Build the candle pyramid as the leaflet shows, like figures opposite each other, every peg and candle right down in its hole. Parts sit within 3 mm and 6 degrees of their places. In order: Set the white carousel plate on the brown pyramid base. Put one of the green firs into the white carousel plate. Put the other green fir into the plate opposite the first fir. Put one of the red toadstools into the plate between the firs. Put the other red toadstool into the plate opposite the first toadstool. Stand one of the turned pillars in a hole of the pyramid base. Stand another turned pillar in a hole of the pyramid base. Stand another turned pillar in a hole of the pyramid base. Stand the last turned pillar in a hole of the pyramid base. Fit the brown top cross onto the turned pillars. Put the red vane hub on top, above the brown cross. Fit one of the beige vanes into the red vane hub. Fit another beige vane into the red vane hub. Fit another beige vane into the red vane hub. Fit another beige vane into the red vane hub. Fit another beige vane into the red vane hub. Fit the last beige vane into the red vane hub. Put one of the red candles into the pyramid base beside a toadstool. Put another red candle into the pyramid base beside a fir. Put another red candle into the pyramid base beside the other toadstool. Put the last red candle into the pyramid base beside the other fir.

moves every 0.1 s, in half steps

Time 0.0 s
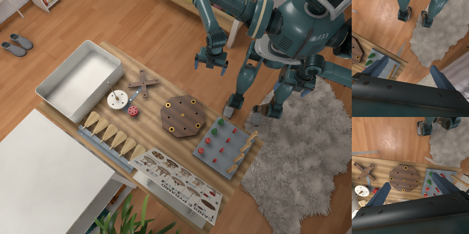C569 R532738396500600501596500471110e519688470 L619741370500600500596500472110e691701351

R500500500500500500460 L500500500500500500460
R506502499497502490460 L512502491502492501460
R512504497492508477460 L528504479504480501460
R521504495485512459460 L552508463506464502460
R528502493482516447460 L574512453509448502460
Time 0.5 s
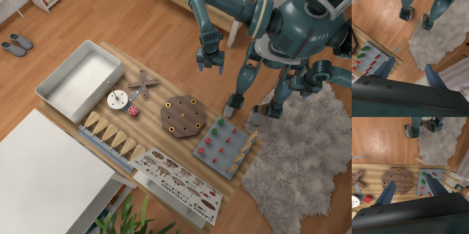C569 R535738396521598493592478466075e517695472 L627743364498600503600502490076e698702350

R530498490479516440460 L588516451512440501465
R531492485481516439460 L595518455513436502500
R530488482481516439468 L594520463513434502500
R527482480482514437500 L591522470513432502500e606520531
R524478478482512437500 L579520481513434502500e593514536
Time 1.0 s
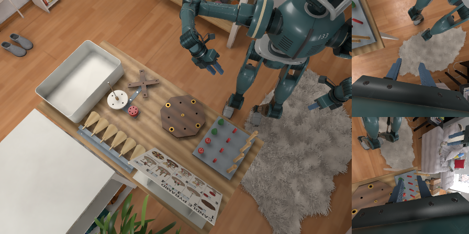C569 R543735391567569472559428463030e512722477 L651748354490599512587502549046e726709354

R519476474485514437500 L567518487512434501500
R517474470486514438500 L547514490510432503500
R510472465489514437500 L526508492509432504500
R505470459493516435500 L518506493506432505500
R498472449497518436500 L518508493506432502500
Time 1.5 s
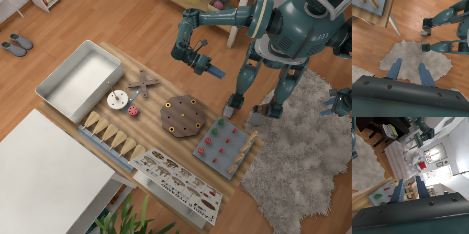C569 R546728384587525458511406467030e514741475 L660751352480597512549499587046e742712363

R496476438505518436500 L523510489505432504500
R494480426513518438500 L525512486501432506500
R496486415523516442500 L525512483498432509500e542502538
R497490403530516445500 L522510484497434510500
R501496391540514450500 L518506486495442511500
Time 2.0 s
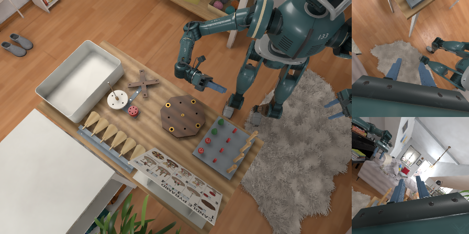C569 R545723361580483443452425454030e516752464 L667754348470595496483499599046e753714371

R504502386546512454500 L513506492496454509500
R505506385550512462500 L508504496498472506500
R504508386555512469500 L504502498500488503500
R500510396559512477500
R497516406563512485500
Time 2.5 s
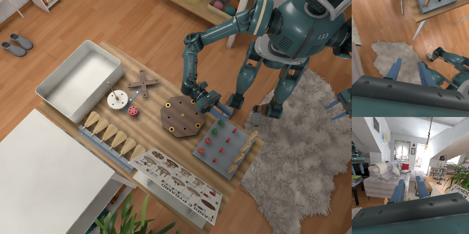C569 R546724334571490430432467435030e517750444 L668754347468594489466500594046e757715375

R492528430564512497500
R488540456565510510500
R481552486565508520500
R477560511561506528500
R473564530558504533500
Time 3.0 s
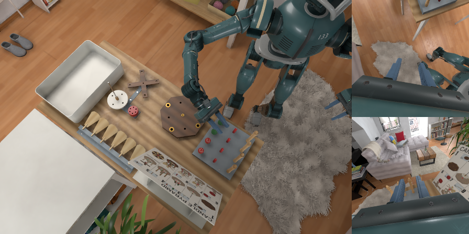C569 R543737325562542434427500431030e515734434 L668754348468594489466499594046e756715375

R468562544557504537500
R463554554556504539500
R456546560555504540500
R451536563554504542500
R446526567552506543500
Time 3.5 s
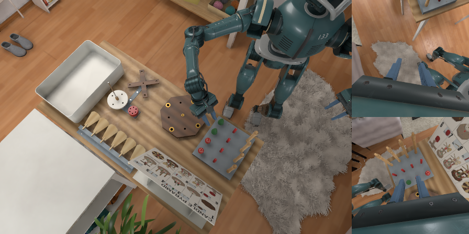C569 R531750340536586465423506436030e515724432 L668754348468594489467499594046e756715375

R441512566550508544500e506454485
R437500565550508544500e510454480
R444490556543506539500e511466481
R456490542534504532500
R474492525520502520500
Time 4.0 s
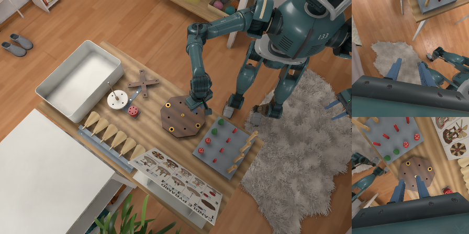C569 R517749354502600498418500443030e517715428 L668754348468594489467499594046e756715375

R489496512
hold
R501500498500500500500
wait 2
R500500500
hold
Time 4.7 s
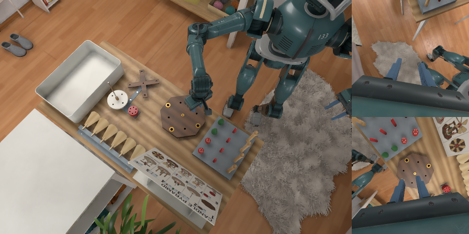C569 R517749355500600500418500443030e517714427 L668754348468594489467499594046e756715375

B501498499
B501494498
B502490497
B503486495
B505483494
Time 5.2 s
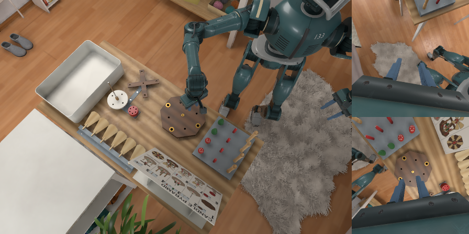C569 R512749356500600500417500444030e513714429 L664754348467594489467499595046e752715375

B506479493
B506476492
B507473491
B507470490
B508467489
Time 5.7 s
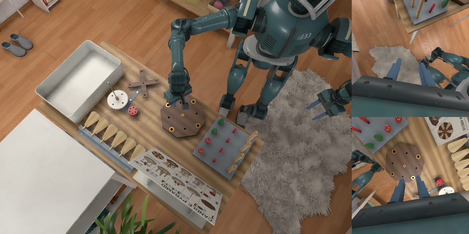C569 R494749362500600500415500447030e499714433 L645754348467594490471499596046e736715372

B508465488
B509464487
B510462487
B510461487
B510460486
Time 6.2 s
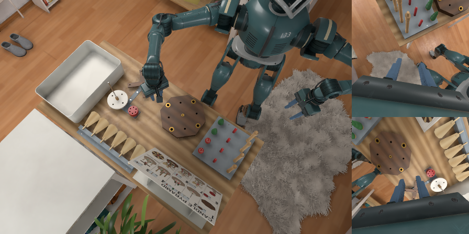C569 R472749369500600500413500450030e479714442 L622754349467594492475499597046e712715369

B510459486
B510460486
B509461487
B509462487
B509462487
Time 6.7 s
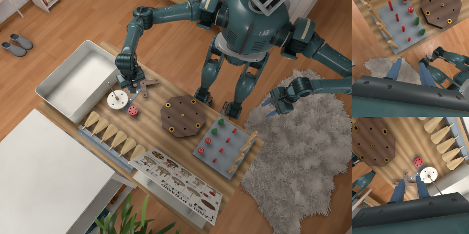C569 R444749381500600500411500455030e457714452 L593754352466594494480499598046e686715368

B509464488
L500500500 B508466488
B508469489
B507472490
B507474491
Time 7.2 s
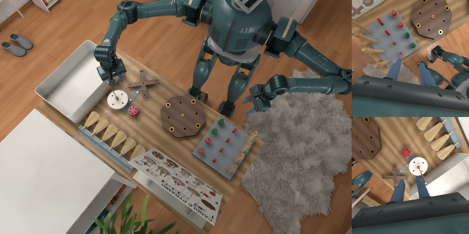C569 R424749390500600500409500459030e439714461 L571754356466594495484499599046e665715367

B506477492
B505481494
B504485495
B503489496
B502493497
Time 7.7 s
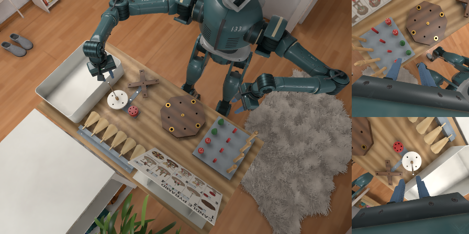C569 R414749395500600500408500461030e429714466 L561754358466594496486500599046e653715367

B501496499
hold
hold
hold
hold
hold
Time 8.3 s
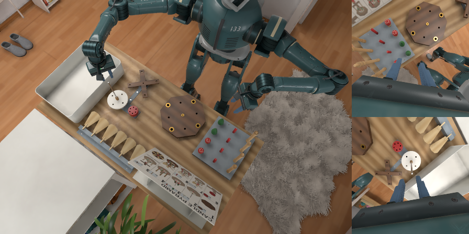C569 R413749395500600500408500461030e428714466 L560754358466594496486499599046e652715367

E512501
E538502
E568503
E587504
E585504
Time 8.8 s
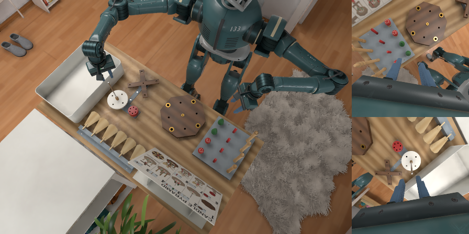C569 R413749395500600500408500461030e428714466 L560754358466594496486499599046e652715367

E561503
hold
hold
hold
hold
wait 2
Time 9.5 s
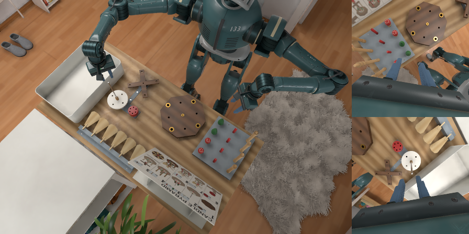C569 R413749395500600500408500461030e428714466 L560754358466594496486499599046e652715367

R497518490502500499500
R494536481503500500500
R497552484503500500500
R499560493
R500562500
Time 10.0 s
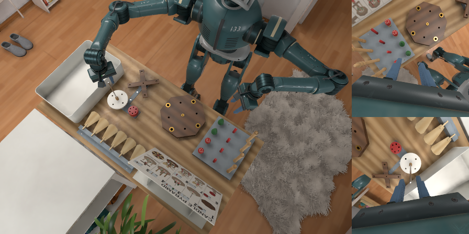C569 R413758392501600501408501461030e429717464 L560754358466594496486499599046e652715367

R498558501
R500542500
R500524500
R500510500
hold
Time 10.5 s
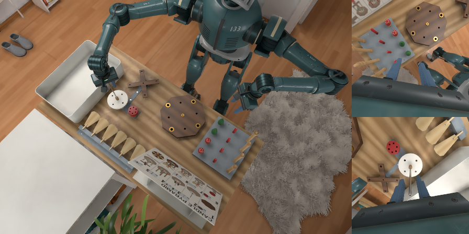C569 R412768393501600501408501461030e428721465 L560754358466594496486499599046e652715367

hold
R500498500500500500470
hold
hold
hold
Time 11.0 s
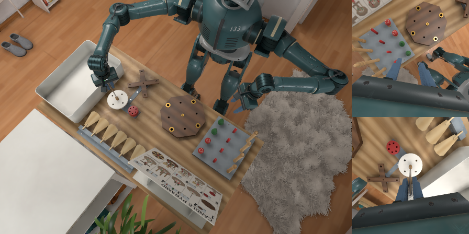C569 R412768393501600501408501461012e428721465 L560754358466594496486499599046e652715367

hold
hold
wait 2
R500490500
R500478500
R502468499
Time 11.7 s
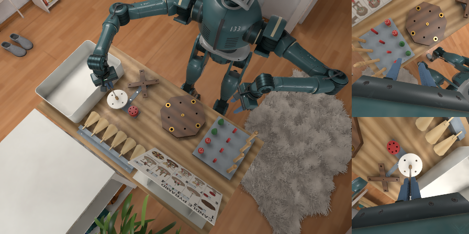C569 R412766393501600501408501461005e428721465 L560754358466594496486499599046e652715367

R504464499
R513460497
R528460492
R559472483
R589488474
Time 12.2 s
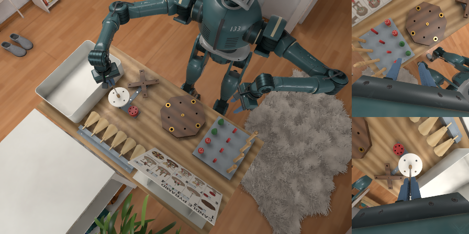C569 R419757391500600501408501461005e429717463 L560754358466594496486499599046e652715367

R602496471500502500500
R604498471
R604496471
R603496473e514492461
R604498471e517490459
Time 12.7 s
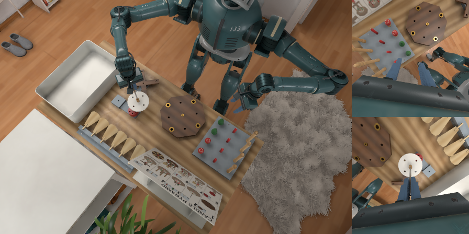C569 R446756383500600501408501462005e431717455 L560754358466594496486499599046e652715367

R603498473500502500500
R604496471
R604494471
R604496471
R604498471499502498500
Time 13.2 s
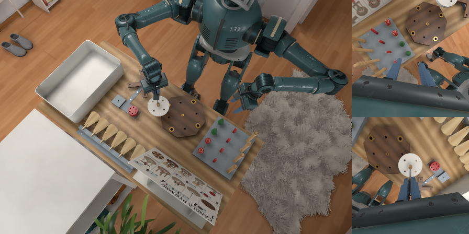C569 R473755376500600501407500463005e439715441 L560754358466594496486499599046e652715367

R604498471
R603496473
R596496473
R586500477
R558512485
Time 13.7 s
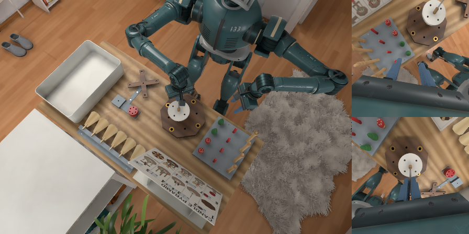C569 R497755370500600501407501464005e452714426 L560754358466594496486499599046e652715367

R530522492498500501500
R510518497
hold
hold
hold
R497510505
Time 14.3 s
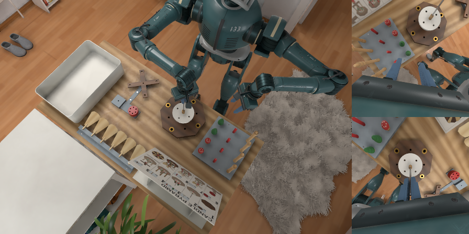C569 R503758368500600500407500464005e454715424 L560754358466594496486499599046e652715367

R496520511
R498518510
R500508503
R500504500
R500506500
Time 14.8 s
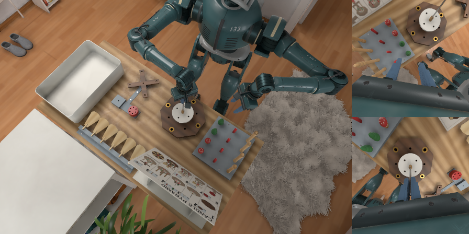C569 R502762370500600500407500464005e453717424 L560754358466594496486499599046e652715367

R500510500
R500512500
R500516500
R500520500
R500520500
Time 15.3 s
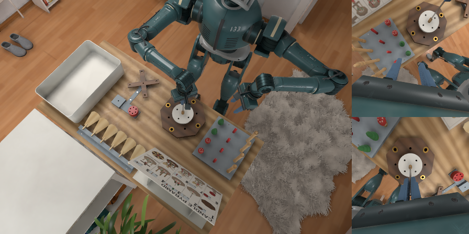C569 R503765370500600501407500464005e452719425 L560754358466594496486499599046e652715367

R500518500
R500512500
hold
hold
R500502500500502500514 L500520500500500503500
